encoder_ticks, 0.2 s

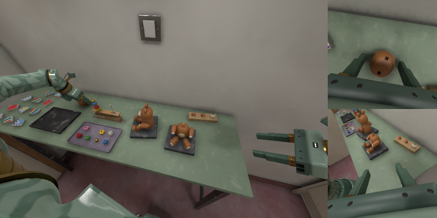R joints 69 67 -64 118 -82 55 -59, 466 -154 158, 15 81 -57, 98 -18 1, 63. L joints 92 84 -105 59 -85 59 -41, 443 708 26, 34 4 -94, 11 -99 0, 79. Torso joints 258. Base. Head 26 45. Camera 173 36 495, 64 31 -71, 44 -90 0
2835,2806,1325,3392,1116,2679,1373,63,3093,3009,855,2722,1081,2720,1578,79,258,0,0,2048,2344,2559

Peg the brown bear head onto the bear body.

2835,2807,1325,3393,1116,2679,1373,63,3092,3008,855,2721,1082,2720,1578,39,258,0,0,2048,2343,2559
